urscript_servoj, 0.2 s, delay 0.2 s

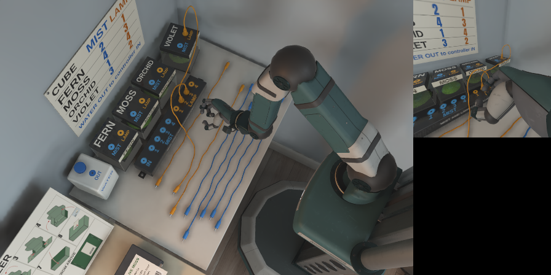R joints 2 49 134 -61 55, 557 20 157, 51 48 -71, 73 -68 7, 12, tips 17 28 107, 18 66 107, 6 43 74. Torso joints 725. Base. Camera 253 469 1361, 19 -31 -93, -83 -56 2
servoj([0.0337, 0.8535, 2.3330, -1.0584, 0.9643])
rq_move(223)
set_thumb([0.017, 0.028, 0.107])
set_index([0.018, 0.066, 0.107])
set_middle([0.006, 0.043, 0.074])
set_torso([0.725])
set_base([0.000, 0.000, 0.0000])

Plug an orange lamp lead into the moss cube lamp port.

servoj([-0.1568, 0.8766, 2.3120, -0.9795, 0.8782])
rq_move(222)
set_index([0.017, 0.067, 0.108])
set_base([0.000, 0.000, 0.0004])
